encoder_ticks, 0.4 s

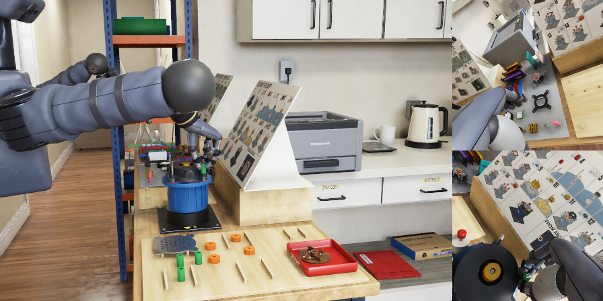R joints 107 49 -104 125 62 -70 80, 498 -133 173, 1 5 -100, 100 9 1, 5, tips 14 35 125, 24 54 126, 6 57 125, -10 43 56, -22 42 51. L joints 66 71 -42 126 70 -91 47, 471 305 240, 0 0 -100, -100 0 0, 96, tips 15 12 123, 21 -106 124, 4 -106 125, -13 -107 122, -28 -104 102. Torso joints 636. Base. Camera -62 -1149 446, 52 83 -20, 85 -53 -1
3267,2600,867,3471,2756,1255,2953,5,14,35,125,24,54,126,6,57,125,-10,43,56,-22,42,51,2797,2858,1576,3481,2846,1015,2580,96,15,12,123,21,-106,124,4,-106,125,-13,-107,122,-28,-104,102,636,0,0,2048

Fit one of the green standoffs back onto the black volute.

3309,2598,877,3465,2810,1242,2933,12,14,31,125,24,58,126,6,60,125,-10,43,56,-21,42,51,2798,2858,1577,3481,2848,1014,2580,96,15,12,123,21,-106,124,4,-106,125,-13,-107,122,-28,-104,102,635,0,0,2048
